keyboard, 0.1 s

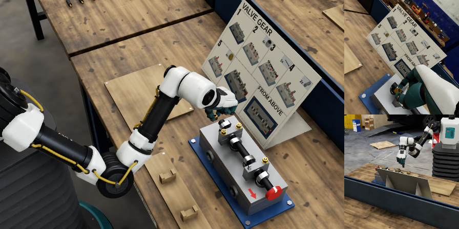R 129 1028 864, 0 100 0, 71 0 71, 2, tips 15 35 124, 16 58 126, 7 45 62, -10 42 56, -22 42 51. Base. Camera 1197, 0 76 64, 100 0 0

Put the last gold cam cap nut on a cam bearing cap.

> d5 s10 e4 x1
